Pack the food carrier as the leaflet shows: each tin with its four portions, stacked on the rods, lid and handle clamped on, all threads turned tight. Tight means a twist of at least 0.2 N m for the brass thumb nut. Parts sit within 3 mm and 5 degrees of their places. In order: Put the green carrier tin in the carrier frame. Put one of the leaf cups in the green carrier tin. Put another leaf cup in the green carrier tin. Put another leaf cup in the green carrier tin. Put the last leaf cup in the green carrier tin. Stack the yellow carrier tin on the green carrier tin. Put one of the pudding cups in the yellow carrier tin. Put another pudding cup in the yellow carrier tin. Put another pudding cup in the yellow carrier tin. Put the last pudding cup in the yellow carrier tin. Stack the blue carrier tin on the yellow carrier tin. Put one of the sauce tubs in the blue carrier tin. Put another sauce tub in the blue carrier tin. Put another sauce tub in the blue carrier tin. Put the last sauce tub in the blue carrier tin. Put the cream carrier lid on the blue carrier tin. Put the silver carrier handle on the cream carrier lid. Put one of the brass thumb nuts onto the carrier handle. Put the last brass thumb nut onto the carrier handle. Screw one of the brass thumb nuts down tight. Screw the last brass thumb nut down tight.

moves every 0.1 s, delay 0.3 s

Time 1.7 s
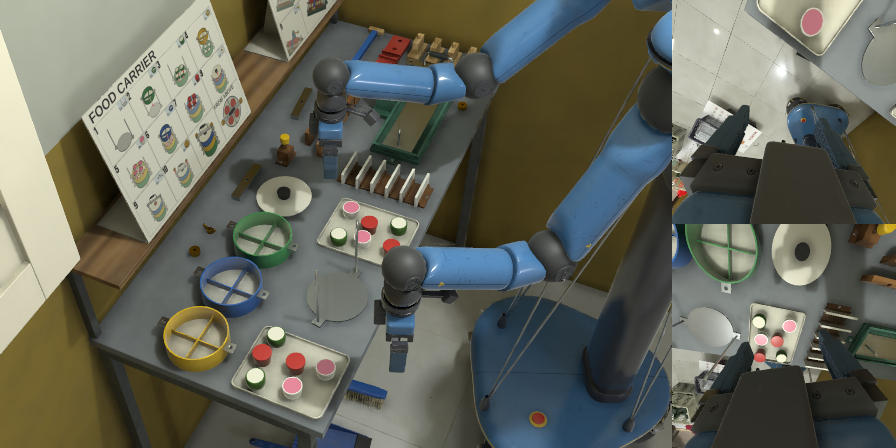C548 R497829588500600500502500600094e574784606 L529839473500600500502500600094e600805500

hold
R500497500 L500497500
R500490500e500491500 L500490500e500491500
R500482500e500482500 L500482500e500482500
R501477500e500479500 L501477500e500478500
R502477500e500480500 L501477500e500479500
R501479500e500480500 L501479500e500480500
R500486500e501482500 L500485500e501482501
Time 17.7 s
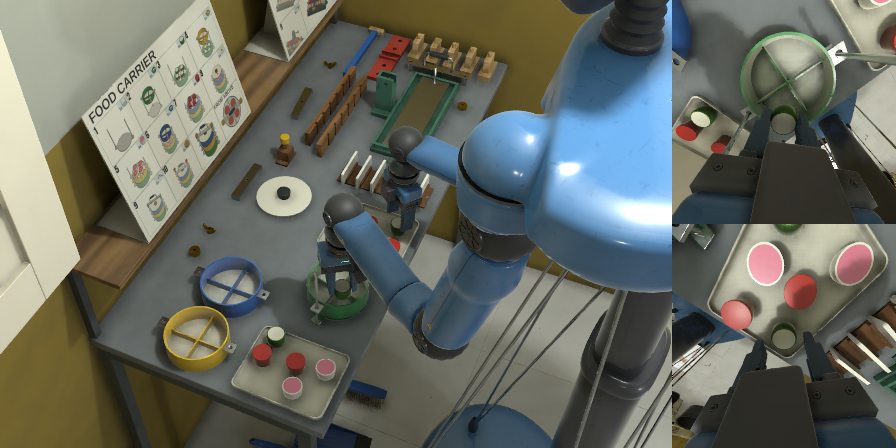C548 R537866578500600499456500590054e603799534 L503858521499600500598501519037e545798453

R500505500501500500482 L500510500500500500508
R500503500 L500504500
hold
hold
hold
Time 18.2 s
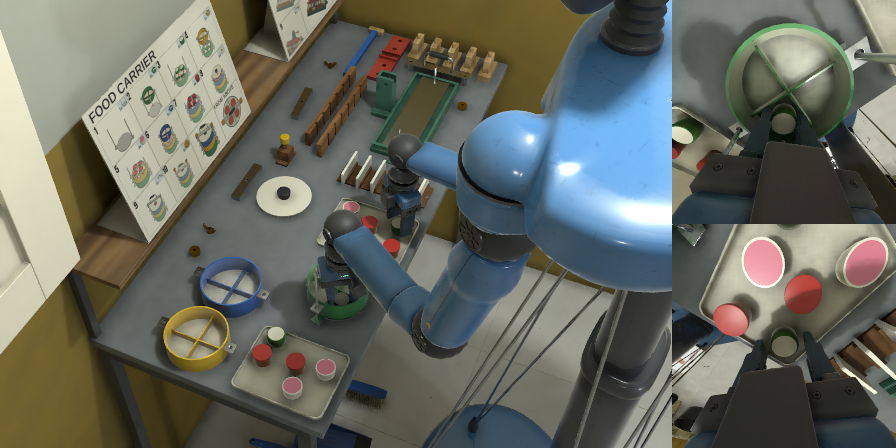C548 R536871577500600500456500590054e602799534 L503869521499600500598500519037e545798453

hold
R500498500
R500493500 L500495500
R500487499 L500488500
R499478496 L500477500
R497470491500501500500 L501468498500500500509
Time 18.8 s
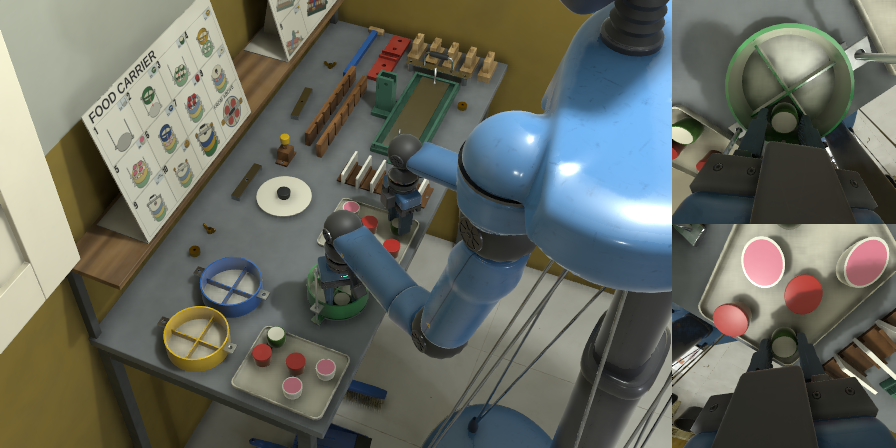C548 R536871577500600500456500590038e603799534 L503869521499600500598500519045e545797453

R493474478499503500500 L502466491
R488482464499506500500 L503468482500499500500
R485486455500507500500 L502475470500497500500
R484487451500507500500 L498483462500497499500
R483488450500507500500 L485495468499497499500
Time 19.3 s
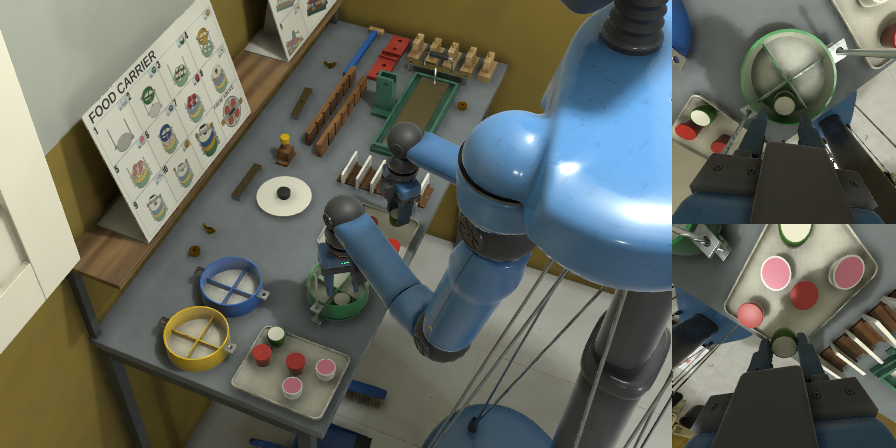C548 R535859573500600500458500591038e604799532 L504856520499600501598501519045e546798451

R482489451499507500500 L471505479499496500500
R479491455499507500500 L460512488499496500500
R476493461499506500500 L454515494500497500500
R470498472499506500500 L452516496500497500500
R468503484499505500500 L454517496500497501500
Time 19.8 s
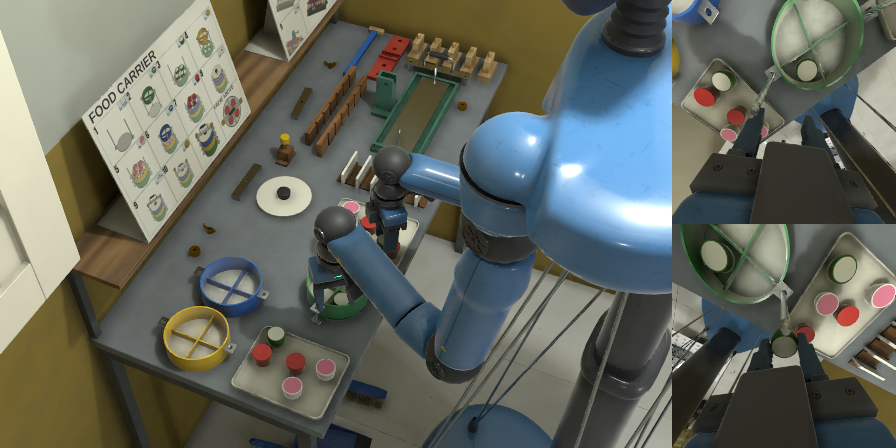C548 R526851546500600501471499596038e604799529 L498849504500600501597500525054e549799443

R477506492499503500500 L462519497500497501500
R488507496 L473520497
R496505499500501500500 L486516498
L496512500
hold
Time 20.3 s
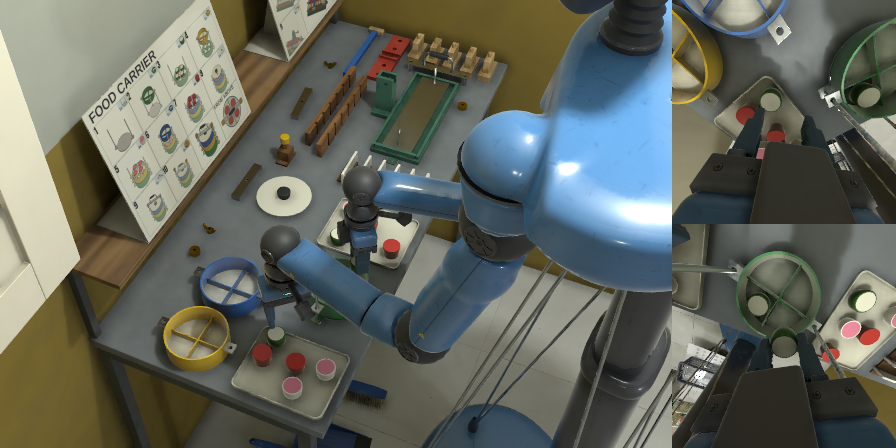C548 R512851532500600500480500598038e592797528 L473859501500600501595499531054e536796451

L500501500
hold
hold
R500504500 L500500500500503500500
R501510500 L500500500499506500500
